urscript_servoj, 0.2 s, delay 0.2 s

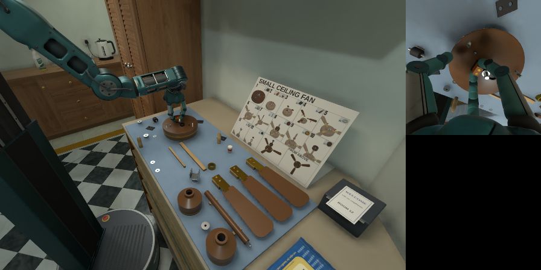R joints -27 28 65 43 -92 88, 451 282 88, 1 7 -100, 49 -87 -6, 45, tips 0 -52 153, 17 10 158, -17 10 158. Torso joints 839. Base. Camera 536 -562 566, 4 81 -58, 100 -7 -2
servoj([-0.4691, 0.4825, 1.1325, 0.7569, -1.5987, 1.5437])
rq_move(178)
set_thumb([0.000, -0.052, 0.153])
set_index([0.017, 0.010, 0.158])
set_middle([-0.017, 0.010, 0.158])
set_torso([0.839])
set_base([0.000, 0.000, 0.0000])

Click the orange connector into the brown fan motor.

servoj([-0.4686, 0.4839, 1.1178, 0.7570, -1.5891, 1.5337])
rq_move(204)
set_thumb([0.000, -0.053, 0.153])
set_index([0.008, 0.005, 0.154])
set_middle([-0.007, 0.004, 0.154])
set_base([0.000, 0.000, 0.0003])
